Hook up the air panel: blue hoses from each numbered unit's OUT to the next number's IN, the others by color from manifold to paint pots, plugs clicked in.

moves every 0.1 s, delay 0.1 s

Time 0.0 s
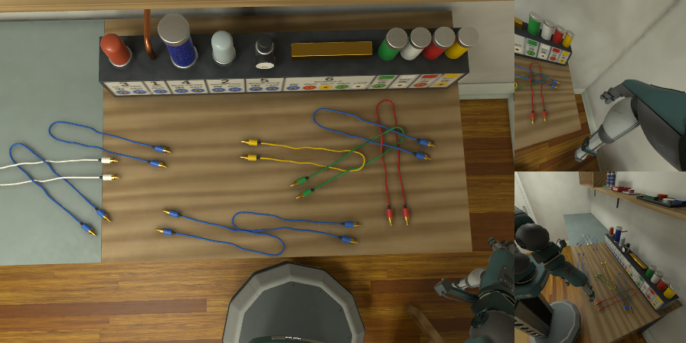C583 R610732233499600501571500570096t515488623i521606624m504606625e534652150

hold
Rm500498500
Ri498500500m500481499
Ri496500500m500456485
Ri495500500m501444462
Rm502458456
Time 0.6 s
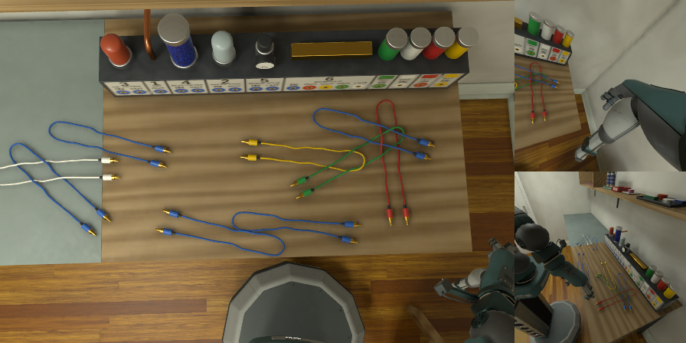C583 R610732233499600501571500570081t515488623i518606624m504562610e534652150

Ri498500500m502481468
Rm501496486
Rm501499493
Rt500501500i499499500m500500495
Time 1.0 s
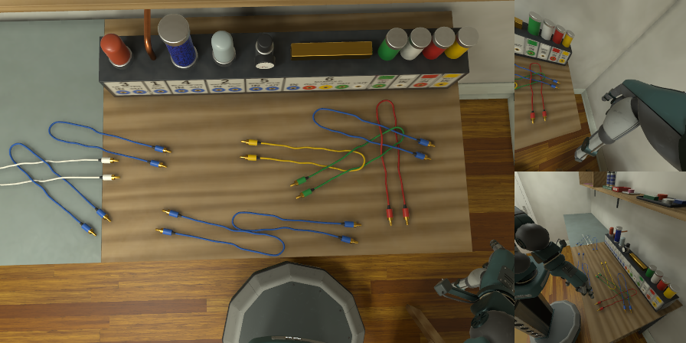C583 R610732233499600501571500570072t515488623i516605624m506544578e534652150

R504502506t500511501i499489501
R511506515500499500500t500514501
R506516525499495499500t500515501i500486501
R493527533499489498500t500513500i500487500
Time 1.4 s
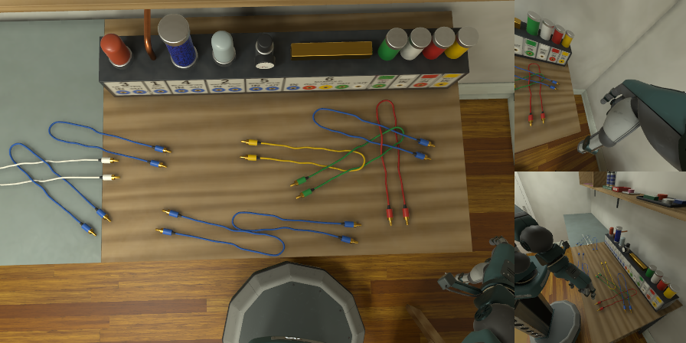C583 R613735238500600500569500572052t515501624i515593625m506544574e539651155

R474533533500485497500t500513500i500487500
R461535530500484497500t500513500i500488500
R454535529500482498500t500512500i500488500
R452535529500482498500t500510500i500488500
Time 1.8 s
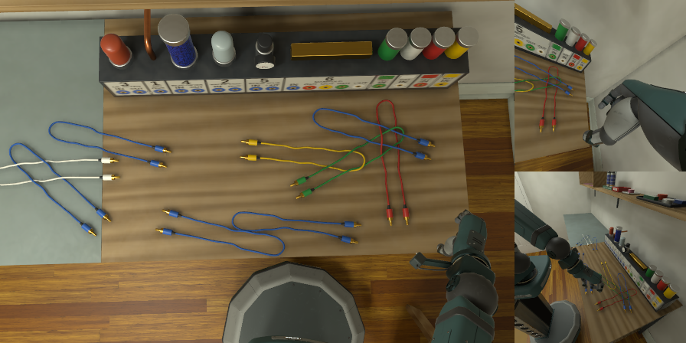C583 R600749251504600499551499586029t515516624i515577625m506544574e546650162

R451536530500482498500t500509500i500493500
R451536529501482498500t500507500i500495500
R450535528501482498500t500503500i500496500
R449534527501483498500t500499500i500499500
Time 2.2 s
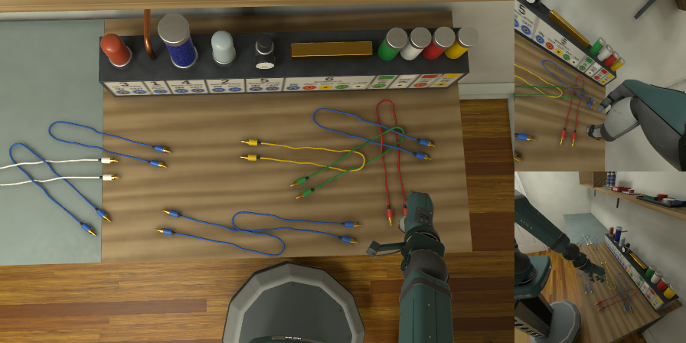C583 R582764262508600500527498596016t515525625i515569625m506543574e550651174

R448534525501483498500t500509498i501490498m500500499
R447535523501483498500t500502500i500498500m500500501
R446535522501483498500t501510498i501490498m500500499
R446535521501483498500t500497501i499503501m500500501
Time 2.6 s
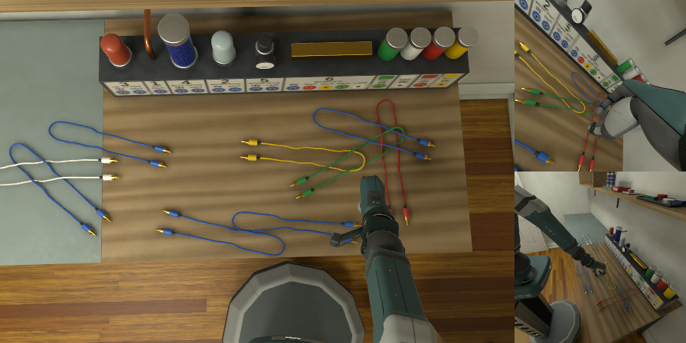C583 R562778272511599503503497600009t515529624i516563625m506543574e550655190

R448535521501483497500
R449537521501483497500
R453538519502485497500t500498500
R460539516502487498500
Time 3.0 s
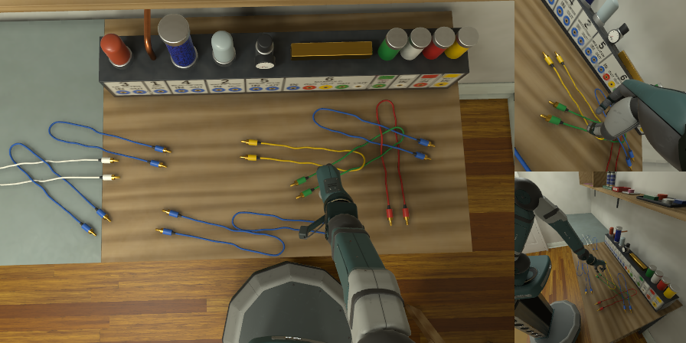C583 R543793281514599507480496598013t515527624i515566626m506544575e545664208

R472535510502491498500i500501500
R485529505
R493519501
hold
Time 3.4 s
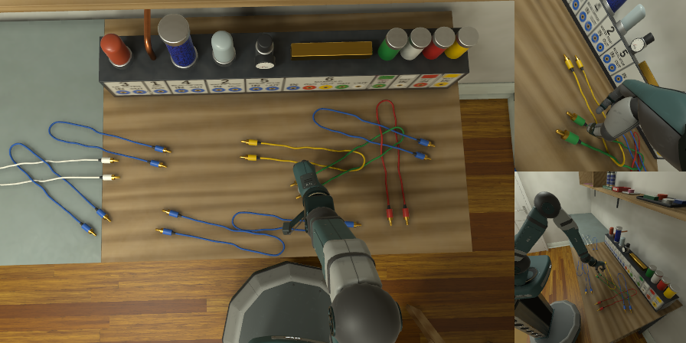C583 R536806284515598509472495596013t515527624i515566626m506544575e542673219

R499501500500500500500
hold
hold
R499507500
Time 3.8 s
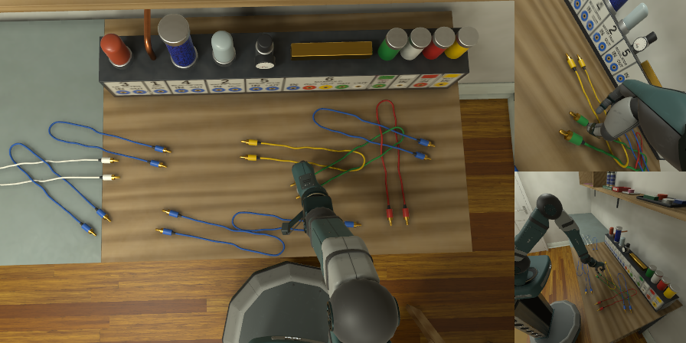C583 R535806284515598509472495596013t515527624i515566626m506544575e541673220

R498516499500501502500
R498522499500502502500
R499522499t500501500i500498500
R499516499t500502500i500497499
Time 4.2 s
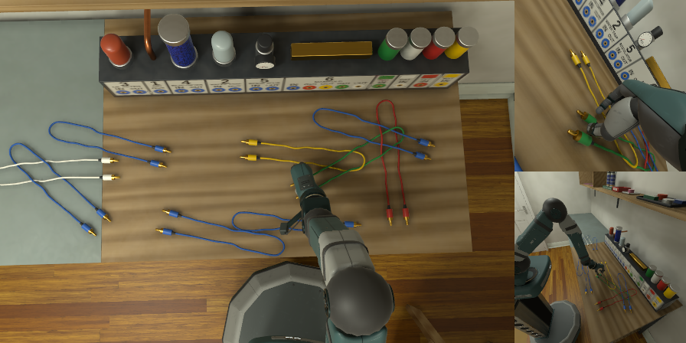C583 R535814283514599509474495596013t515527624i515566626m506544575e541679225

Rt500508499i501491498m500500498
Rt500502500i500497499m500500499
Rt502508498i501492498m500500498
R500504501500500500500t502515496i502488496m500500497
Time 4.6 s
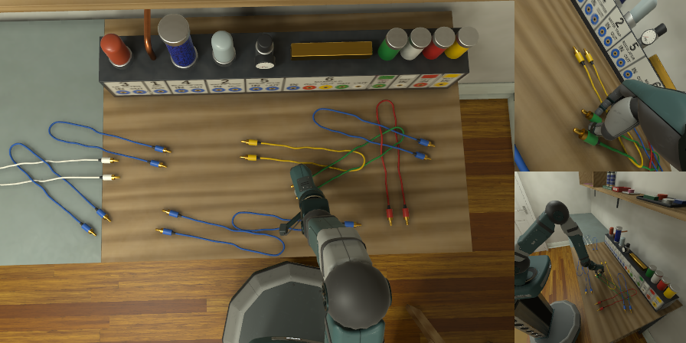C583 R534815283514599509474495596007t514529624i516560624m506543573e541679226

Rt502517495i502486495
R500503501i502488496m500500497
Rm500500497
R501503501499505504500t503513497i502490497m500500497
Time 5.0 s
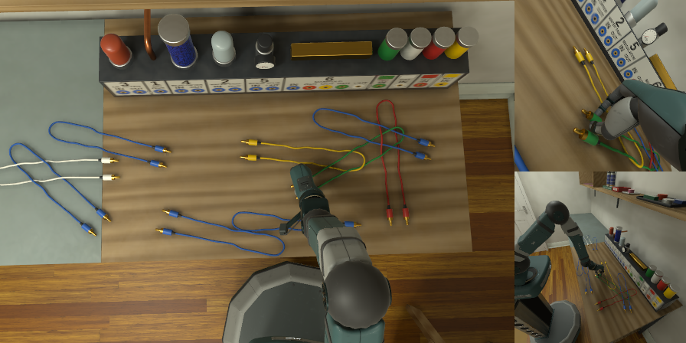C583 R535815283514599508474495596003t514532623i516557624m506544569e541680226

R502502501498513510500t502511497i501492497m500500497
R503502501498521516500t503508498i501494498m500500497
R504503501499526520500t503504499i500497499m500500497
R504503499501528522500t503502500i500499500m500500497
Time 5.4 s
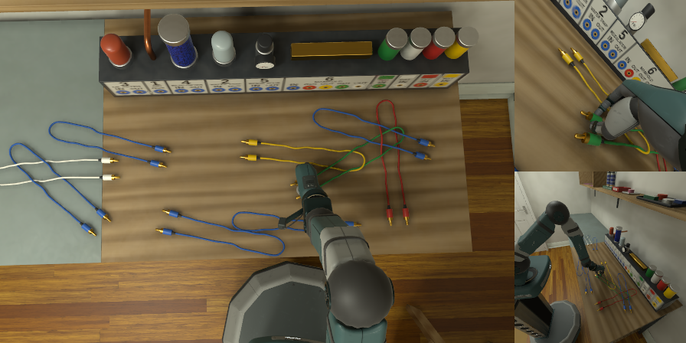C583 R535815283495600505501495600003t513532623i516558624m507544566e542680226

R504503498502529523500t503501500i499500500m500501499
R504504497504528523500t503500501m500500501
R504504497507527524500t503498501i500499500m500500503
R504505496510526524500i500499500
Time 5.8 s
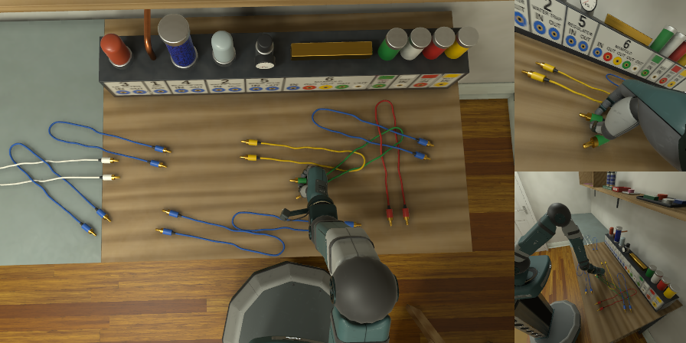C583 R535815283467593518541496591004t513533623i515561625m507544566e544682228

R503507496513524525500t503497501i500499500m500500503
R503507495514521523500t501497501m500500503
R502507496514517521500m500500503
R502506498511511515500t499501500i501493498
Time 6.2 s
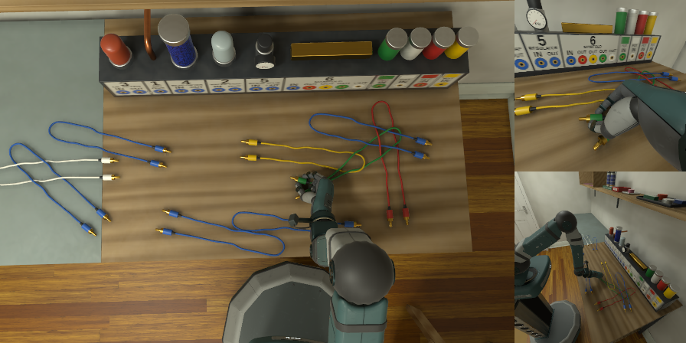C583 R535815282449572546566499575006t516532624i516562625m507544569e545692235

Rt499508498i502487496m500500499
R501503500t500514495i503481493m500500497
hold
Rt499516495m500500497
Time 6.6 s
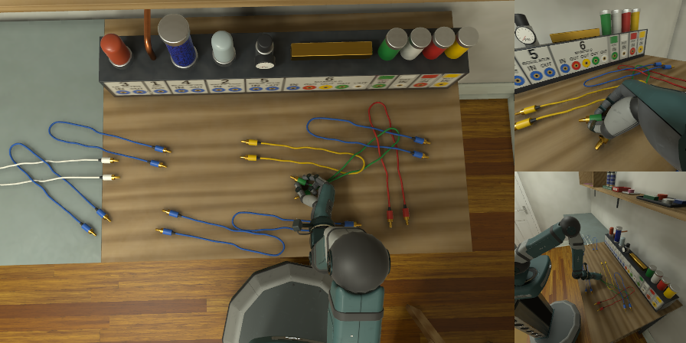C583 R535816282447567552569499572004t517532624i516559625m507544567e545695237

Rm500500497
Rm500500497
hold
Rt498515495m500501498
R502494501500501501500t498518494i503481492
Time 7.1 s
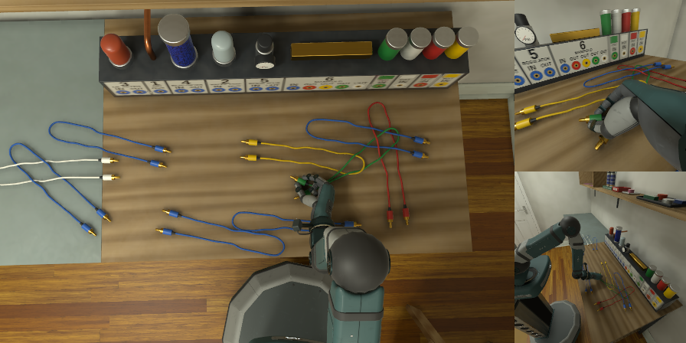C583 R535816282447567552569499572004t517532624i516559625m507544564e545695237

R503481502499502502500t498519494i503480492
R513469509496507506500t500516495i503483493
R527463520493513511500t501510498i502490497
R539466530491519514500t502510497i502492497
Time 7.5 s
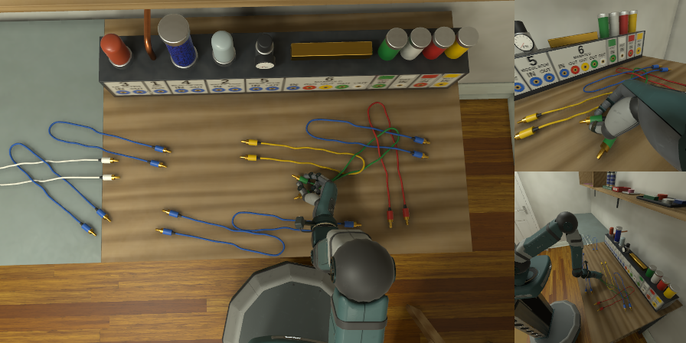C583 R539807285446566553574507567005t513531624i516557624m507545563e548683229

R547471535491521516500
R551478537491523516500t501513496i501490496
R553485539491523517500t501515496i501488496
R554494540491524517500t501517495i502486495
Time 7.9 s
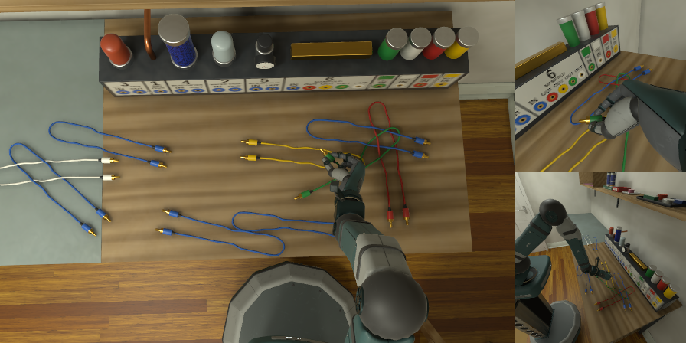C583 R557796300449561561586532540005t514531624i516558624m507545563e555675221

R555502539491524516500t502519494i503484494
R554509539492523515500t502520493i504481492
R552514538493522514500
R541518537494517511500t502521493i502481492
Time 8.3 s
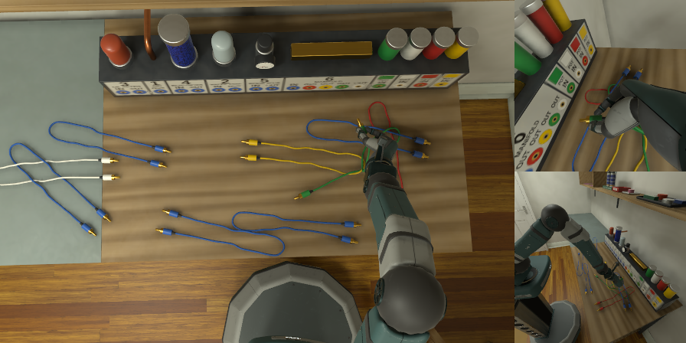C583 R579797317457557570583556506003t514532624i520556624m507545563e564684227

R526521534496510507500t504520493
R513521529498505503500i497492496
R506518522500502501500t501496503i492509505m499499512
R502510512
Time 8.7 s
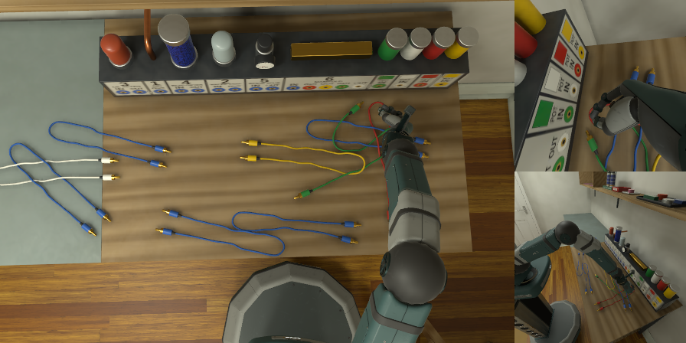C583 R588805331461557572577563491000t512543621i521548622m507545563e567697235

Rt504498503i498504503
Rt502503501i500497500
R500500500500500500500t501502500
Rt502511496i502488496m500500498
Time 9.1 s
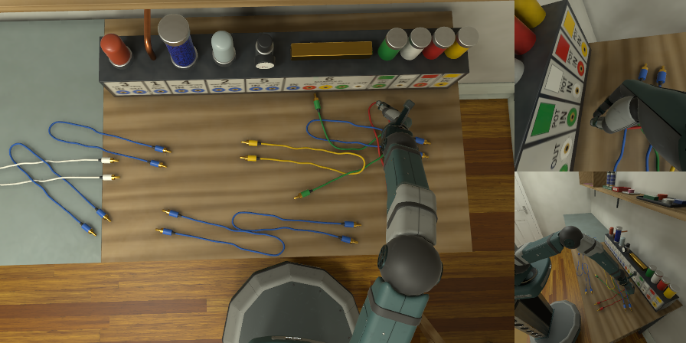C583 R588807333461557573577563492000t515540625i516553626m506544574e567698235

Rt501513495i502486495m500500497
R500499498t501507498i501492498
R500498489500498499500t501502499i501498499
R501497480499496496500t501498500i500502500m500500501
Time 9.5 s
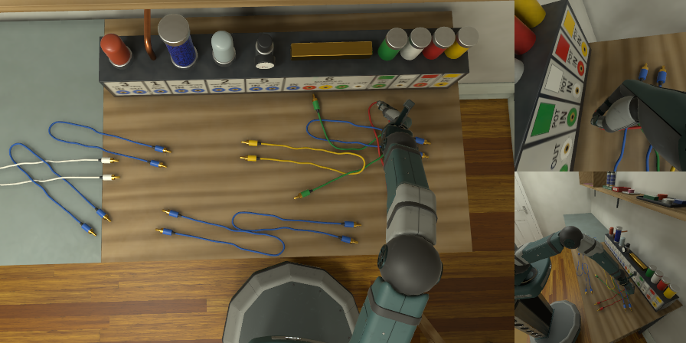C583 R588807332461557572577563492000t515541624i517552626m506544572e567697235

R501498479497487491500t500484500i498518500m500500502
R501499484496479485500t500491500i499511500
R501500490495473482500t500485500i499515500m500500502
R501500494494472481500t500497500i499503500
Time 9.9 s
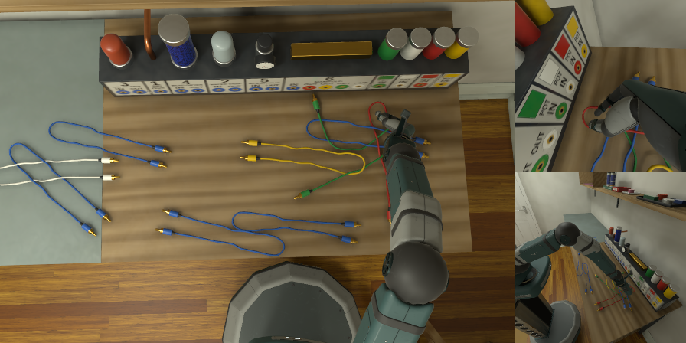C583 R588806324456566561586550507008t515531624i516563626m506544574e568693232

R500500496494471481500t500490500i499510500
R499500497495471481500t500497500i499504500
R499500497495471481500t500494500i500507500
R499501497494471481500i500503500
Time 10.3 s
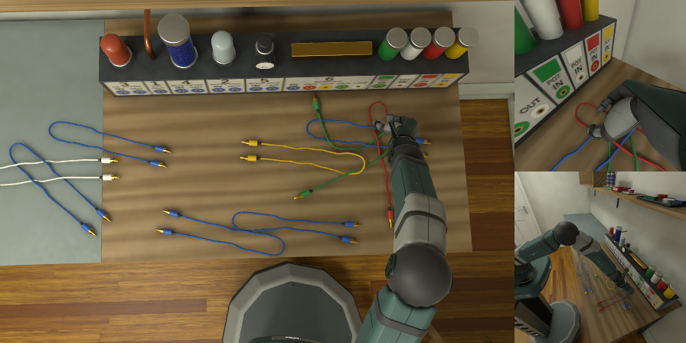C583 R589807322457582537587528541020t515523624i515572626m506544575e569692231

R498501496494471481500t500497500i500503500
R497500496495471481500t500499500i500500499
R498488497496477485500i500499500
R498475498497484489500i500499500
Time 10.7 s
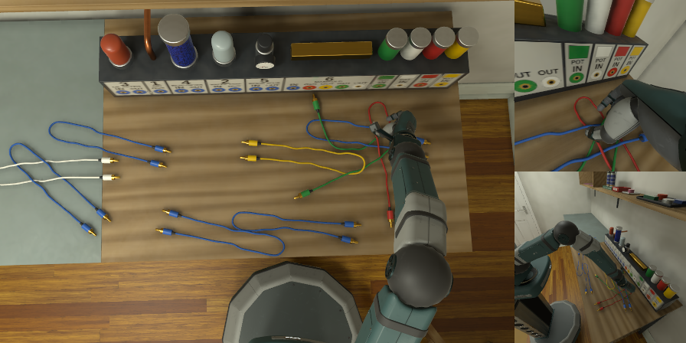C583 R589807319471595514569511572023t515520624i515574625m506544575e568691231

R499469499498491494500t501506499i501495499m500500499
R499473499t500502500i500499500
R500484500t501506499i501494499
Rt500498501i499502501
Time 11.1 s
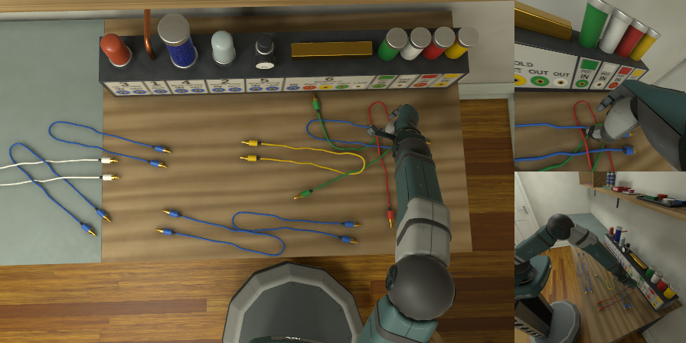C583 R589796319476597509561508579019t515523624i516572625m506544574e566684227

Rm500500501
hold
R498500501t500501500i500499500
R489499504502500501500t500506499i500494499m500500499
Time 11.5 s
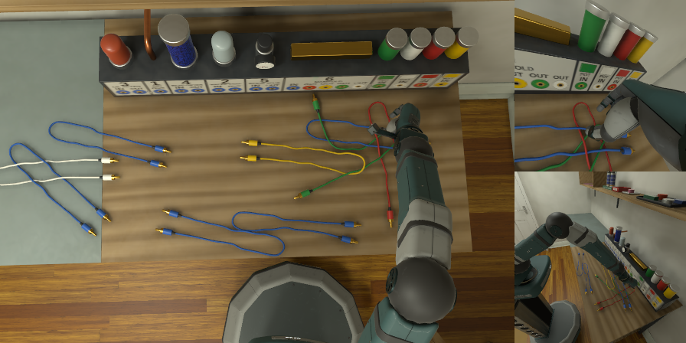C583 R588796319476597509561508579021t515522625i515573626m506544574e566684227

R477499509505500502500t500502500i500498500m501500500
R462502514511504506500m501500500
R449506517517508511500m500500501
R442509519522511515500
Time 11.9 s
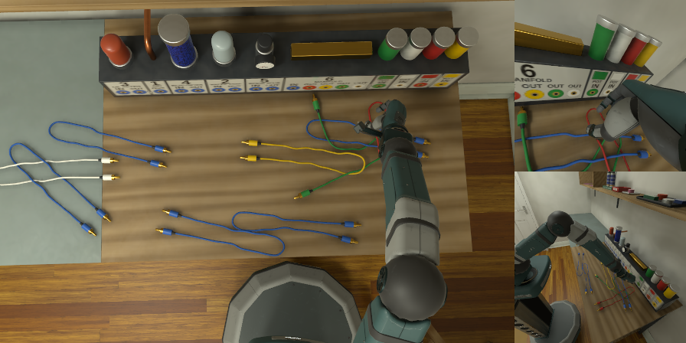C583 R574796325469592524565502576018t515524625i515571626m507543574e561685229

R441511519524511519500
R444516519523509520500
R450519517520507520500
R467523511513505515500
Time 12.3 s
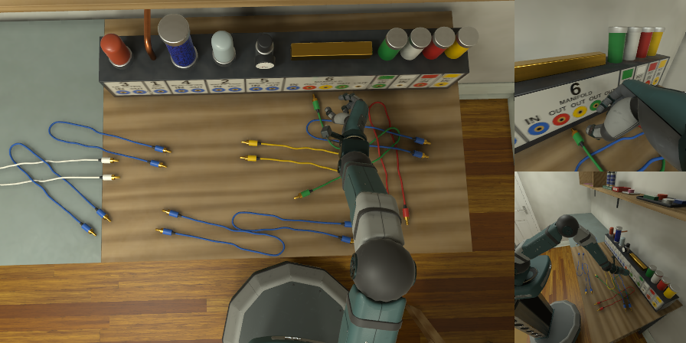C583 R551801333453569555575498566018t515524625i515571626m506543575e552694236

R484524505507502508500
R495516501503501503500
hold
hold
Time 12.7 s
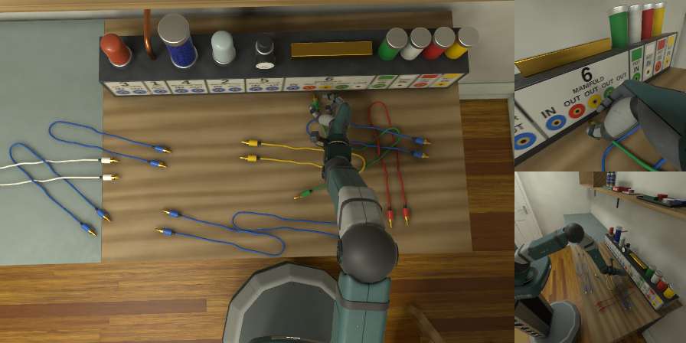C583 R546808335449561560576500565018t515524625i515571626m506543575e550701240

hold
R500509500
R499518500
R499521500
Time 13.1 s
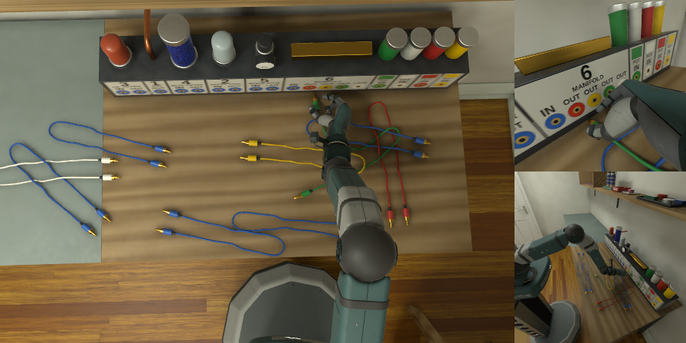C583 R546811335449561560576500565018t515524625i515571626m506543575e550704241

R500518500
R500510500
hold
R500503500
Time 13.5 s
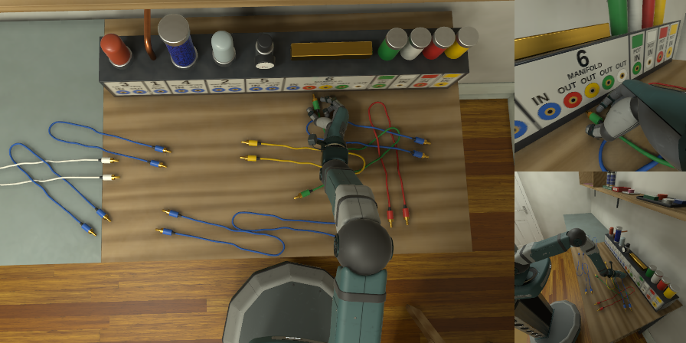C583 R546816335449561560576500565018t516524625i516571626m506543575e550708242

Rt499506500i500494500
hold
Rt499506500i500493500
Rt499506499i500492499
Ri500491499
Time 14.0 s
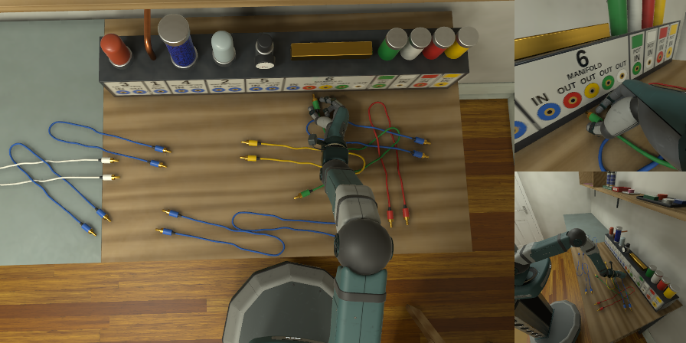C583 R546816335449561561576500565011t517529625i516567626m506543575e550708242

Rt499505499i500492499
Rt499499500i500496499
Rt499506498i500492497m500500499
Rt500513496i502485495m500500497
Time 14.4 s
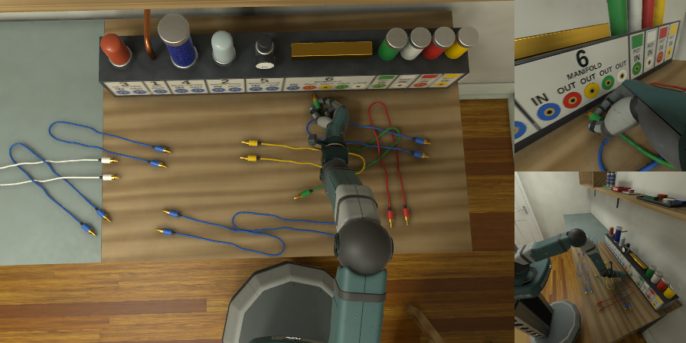C583 R546816335449561561576499565006t516531624i516562626m506543575e550708242

Rt501518494i503482493
Rm500500497
Rt500517494i502484494m500500497
Rt500516495m500500497
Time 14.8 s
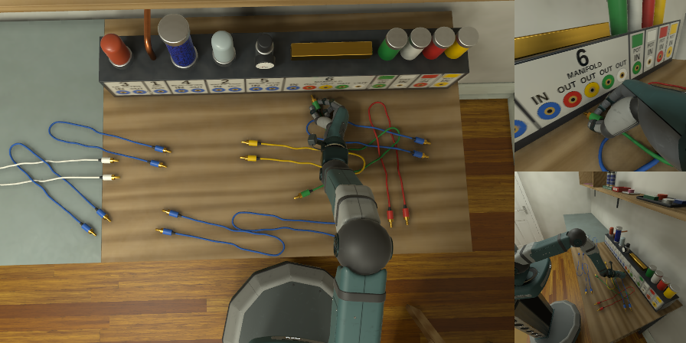C583 R546816335449561560576500565003t517533624i517560625m506544571e550708242

Rm500500497
hold
R501500500t501518494i503482493m500500497
R501490499500501501500t501520493i503481492m500500497
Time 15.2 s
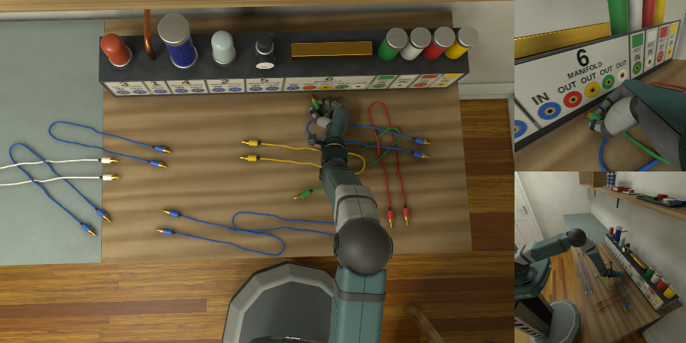C583 R546816335449561560576500565003t517533624i517560625m506544568e550708242

R504478498499502503500i503480492m500500497
R514467490498506507500t501514496i501486495m500500497
R526464482496511511500t502508498i500491497
R538468475495515514500m500501498
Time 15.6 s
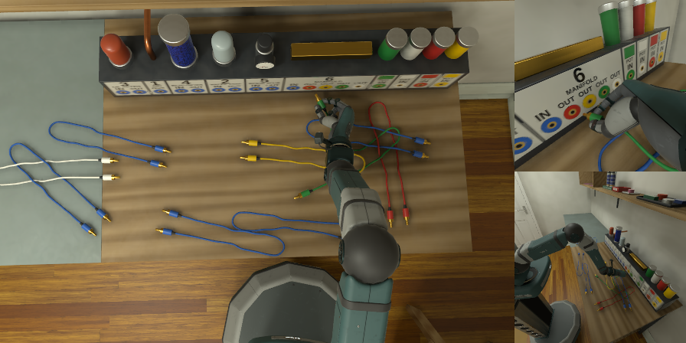C583 R552804331449558563581509558003t515534624i517560625m506544564e552697237

R545476473495518516500t503511497i501489497
R551485477495521519500t503514496i502487496
R555493486495523520500t502516495i502485495
R555504499495523519500t502517494i502482493
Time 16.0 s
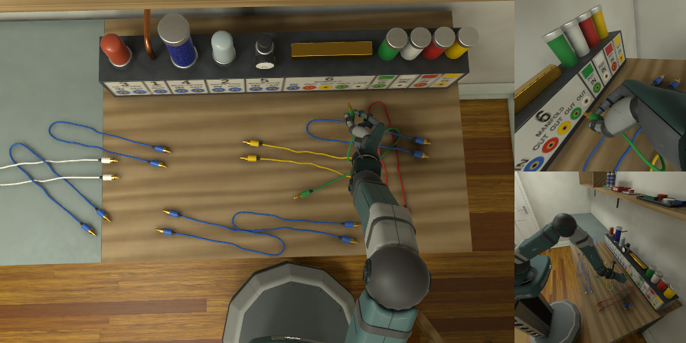C583 R572797323454550574589534531003t516534624i516560626m506545563e560687230

R551513509496521517500t502519493i503480492
R535520518497514512500t503520492i504479491
R520521523498507507500
R509519522
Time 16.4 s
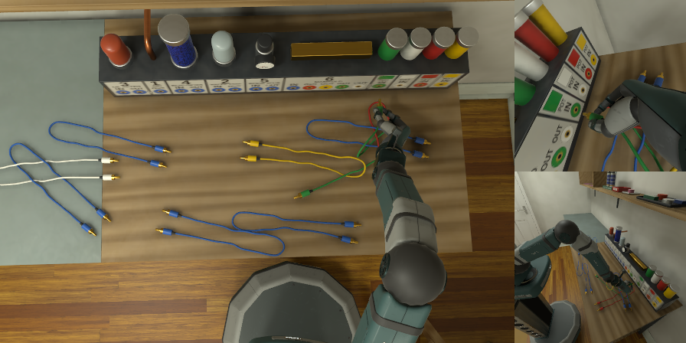C583 R587804330462546580585552511003t516535624i518560625m506545563e567695234

R504514517500501501500
R501508509
Rt502513496i499485495
Rt502507498i499491497
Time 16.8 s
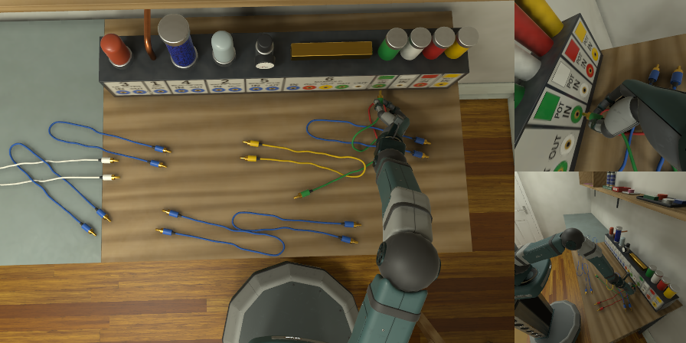C583 R587808334462545581584553510003t516534624i518560625m506545563e567700236

Ri499491497
hold
hold
hold
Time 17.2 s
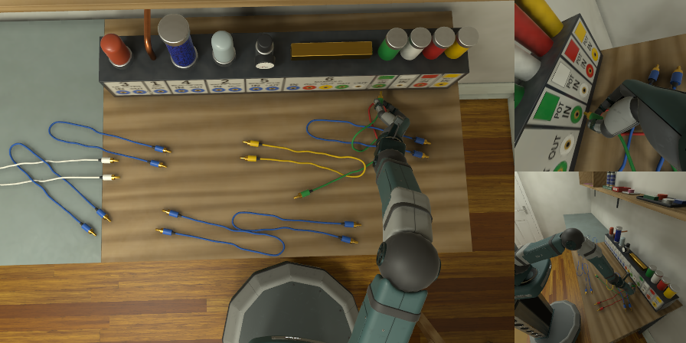C583 R588808334462545581584553510004t518533624i515560626m506545563e567700236

R500500500
hold
R499499503500500500500
R496497507500500501500
R495496510
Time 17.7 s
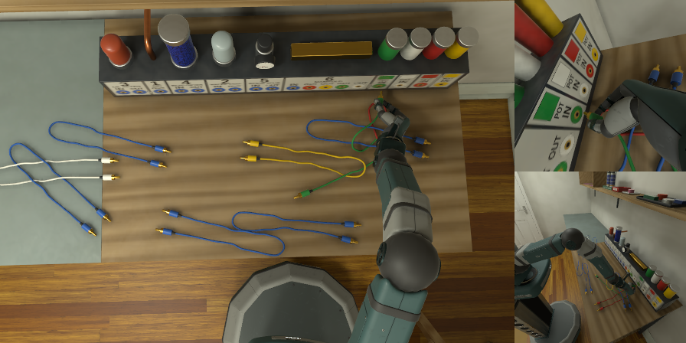C583 R587807335462545581584553510004t518533624i515560625m506545563e567700237

R497497509500498499500t499508498
R500500507501495495500
R502500505501492491500
R503500504502490487500
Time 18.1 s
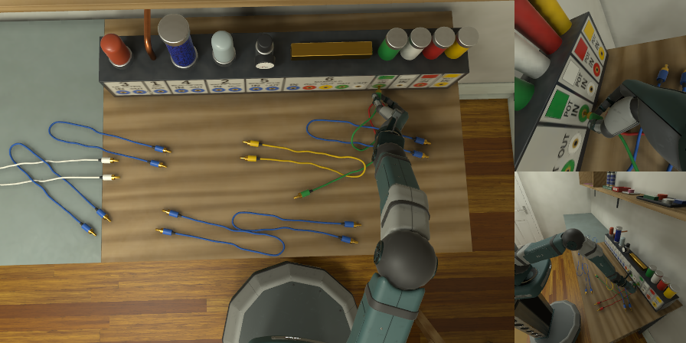C583 R586807338460546579586549514004t517533624i516560625m506545563e567702237

R504499503503488483500
R503500503502490486500t501510497i501490497
R501500504501495493500t502513496i502488496
R499500505t502515495i502486495
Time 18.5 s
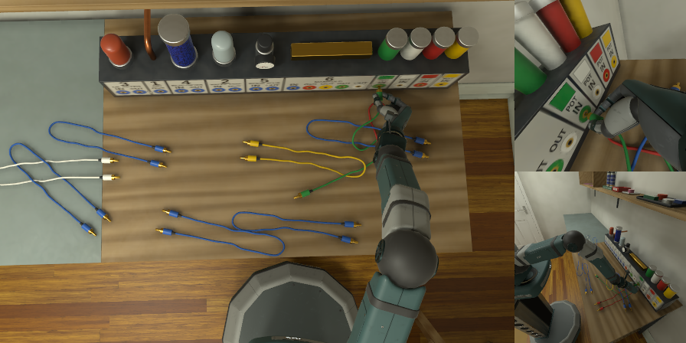C583 R588807339459553574591532528004t516533624i516560625m506545563e567703238

R499499506t502517494i503484494
R499499507t502519493i503482493
R499500508t503521492i504480492
R499501507
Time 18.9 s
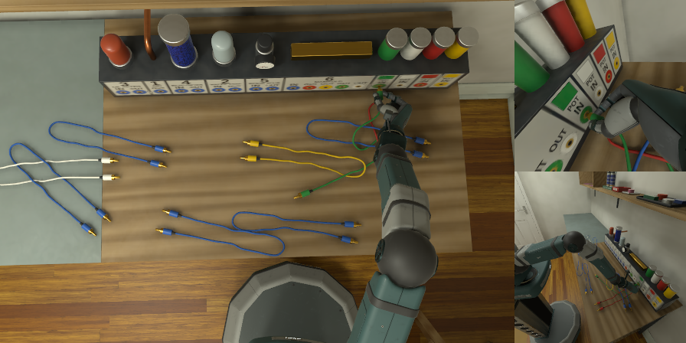C583 R588807340459553574591531528003t515534624i516560625m506545563e567704238

hold
hold
hold
R499499504t502510497i500490497
